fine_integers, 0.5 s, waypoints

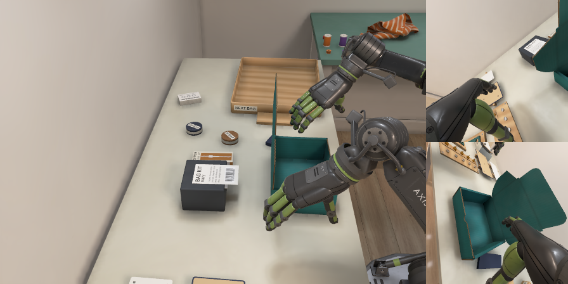R 423 -129 136, 14 -17 -97, 78 63 0, 96, tips 14 -33 110, 21 127 109, 4 129 110, -14 125 109, -32 120 89. L 510 272 181, 0 0 -100, -100 0 0, 96, tips 15 12 123, 21 -106 124, 4 -106 125, -13 -107 122, -28 -104 102. Base. Camera 604 824 748, 10 -81 -58, -99 -9 -4
42268,-12909,13588,12644,26454,-1375,9600,1423,-3313,11008,2111,12666,10937,386,12863,10964,-1367,12488,10916,-3231,12004,8909,50959,27170,18067,-22215,22202,-16,9600,1509,1198,12309,2108,-10566,12423,398,-10620,12530,-1253,-10689,12154,-2812,-10440,10220,0,0,0

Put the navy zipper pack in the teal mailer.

41339,-16029,14226,14883,25723,-1311,9600,1497,-2989,11243,2114,12346,11333,385,12402,11438,-1254,12380,11074,-2919,11955,8959,50968,27180,18060,-22223,22209,-26,9600,1509,1198,12309,2108,-10565,12424,398,-10619,12530,-1253,-10689,12154,-2812,-10440,10220,0,-1,0
